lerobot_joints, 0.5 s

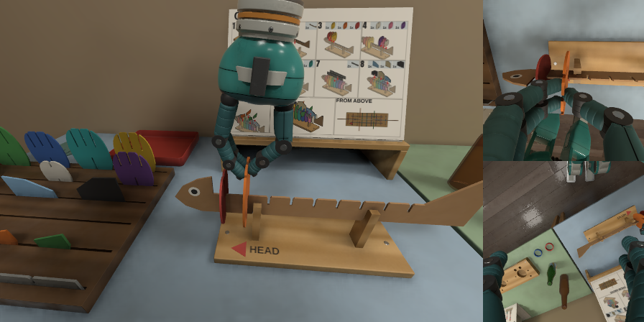R joints -18 147 61 98 -37 97 139, 317 -196 484, 0 0 -100, 0 100 0, 126, tips 0 -75 146, 12 74 147, -12 74 147. L joints 90 57 -85 115 -88 82 10, 380 157 138, -6 8 -99, 41 -91 -10, 0, tips 0 7 145, 12 -7 146, -12 -7 147. Torso joints 487. Base. Head 32 32. Camera 185 47 284, 72 44 -53, 52 -85 0
{"right_j1.pos": -17.7, "right_j2.pos": 146.5, "right_j3.pos": 60.9, "right_j4.pos": 97.6, "right_j5.pos": -36.5, "right_j6.pos": 97.0, "right_j7.pos": 138.6, "right_grip.pos": 100, "right_thumb_x.pos": 0.0, "right_thumb_y.pos": -74.9, "right_thumb_z.pos": 145.6, "right_index_x.pos": 11.5, "right_index_y.pos": 73.6, "right_index_z.pos": 146.7, "right_middle_x.pos": -11.5, "right_middle_y.pos": 73.6, "right_middle_z.pos": 146.7, "left_j1.pos": 89.8, "left_j2.pos": 56.9, "left_j3.pos": -84.6, "left_j4.pos": 114.5, "left_j5.pos": -88.0, "left_j6.pos": 82.0, "left_j7.pos": 10.0, "left_grip.pos": 0, "left_thumb_x.pos": 0.0, "left_thumb_y.pos": 7.3, "left_thumb_z.pos": 144.9, "left_index_x.pos": 11.5, "left_index_y.pos": -7.5, "left_index_z.pos": 146.3, "left_middle_x.pos": -11.5, "left_middle_y.pos": -7.2, "left_middle_z.pos": 146.8, "t1.pos": 486.8, "forward.pos": 0.0, "left.pos": 0.0, "turn_left.pos": 0.0, "pan.pos": 31.6, "tilt.pos": 32.1}

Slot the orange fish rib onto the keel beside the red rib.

{"right_j1.pos": -17.7, "right_j2.pos": 146.5, "right_j3.pos": 60.9, "right_j4.pos": 97.6, "right_j5.pos": -36.5, "right_j6.pos": 97.0, "right_j7.pos": 138.6, "right_grip.pos": 100, "right_thumb_x.pos": 0.0, "right_thumb_y.pos": -74.9, "right_thumb_z.pos": 145.6, "right_index_x.pos": 11.5, "right_index_y.pos": 73.6, "right_index_z.pos": 146.8, "right_middle_x.pos": -11.5, "right_middle_y.pos": 73.6, "right_middle_z.pos": 146.8, "left_j1.pos": 88.9, "left_j2.pos": 56.5, "left_j3.pos": -85.1, "left_j4.pos": 114.3, "left_j5.pos": -89.1, "left_j6.pos": 81.3, "left_j7.pos": 10.2, "left_grip.pos": 0, "left_thumb_x.pos": 0.0, "left_thumb_y.pos": 3.3, "left_thumb_z.pos": 143.4, "left_index_x.pos": 11.5, "left_index_y.pos": -4.5, "left_index_z.pos": 145.3, "left_middle_x.pos": -11.5, "left_middle_y.pos": -3.6, "left_middle_z.pos": 145.2, "t1.pos": 486.9, "forward.pos": -0.2, "left.pos": 0.2, "turn_left.pos": 0.0, "pan.pos": 31.5, "tilt.pos": 32.0}
